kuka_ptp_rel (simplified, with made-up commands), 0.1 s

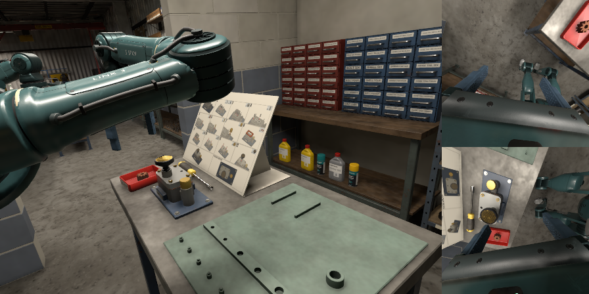R joints 100 33 -80 114 -76 100 -15, 372 -92 215, 1 0 -100, -99 -14 -1, 110. L joints 101 77 -79 125 105 -106 50, 336 319 213, 0 0 -100, 0 -100 0, 110. Torso joints 404. Base. Camera 11 -631 376, 75 57 -33, 58 -81 -10

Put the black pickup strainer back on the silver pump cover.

R: PTP_REL {A1 0.72, A2 0.34, A3 0.11, A4 0.78, A5 0.89, A6 0.00, A7 0.58}
